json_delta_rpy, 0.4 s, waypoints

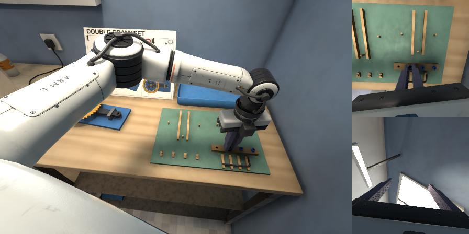R 385 -15 1883, 63 71 32, 44 2 -90, 128. L 473 -38 896, 0 0 -100, 45 -89 0, 12. Base. Head 22 48. Camera 143 30 1359, 62 26 -74, 38 -92 0

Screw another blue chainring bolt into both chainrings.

{"right": {"position": {"x": 0.0, "y": 0.2, "z": 0.0}}, "left": {"position": {"x": -0.5, "y": 0.9, "z": 22.0}, "grip": 0.05}}
